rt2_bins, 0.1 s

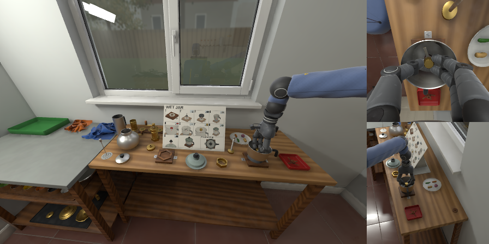R 598 -542 96, 0 0 -100, 94 -34 0, 15, tips 0 -20 176, 15 18 178, -15 17 178. Base. Camera 143 -23 577, 86 -15 -49, -17 -98 -1

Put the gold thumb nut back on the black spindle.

0 128 128 129 128 128 133 227 128 126 128 128 130 128 128 129 128 128 128 128
